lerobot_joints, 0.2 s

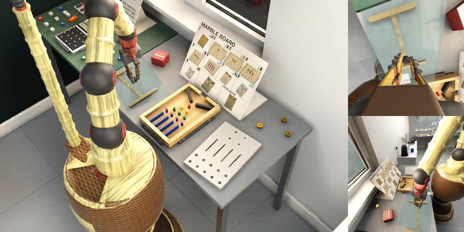R joints -41 12 34 98 0 35 -32, 419 347 99, 0 1 -100, 96 -29 0, 20. Torso joints 164. Camera -386 -840 1499, 42 48 -77, 71 -70 -5
{"j1.pos": -41.5, "j2.pos": 12.1, "j3.pos": 34.0, "j4.pos": 97.9, "j5.pos": 0.4, "j6.pos": 35.3, "j7.pos": -31.7, "grip.pos": 15, "t1.pos": 164.4}

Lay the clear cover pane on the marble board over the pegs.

{"j1.pos": -35.5, "j2.pos": 8.2, "j3.pos": 35.4, "j4.pos": 102.5, "j5.pos": 0.2, "j6.pos": 33.4, "j7.pos": -20.3, "grip.pos": 0, "t1.pos": 164.5}
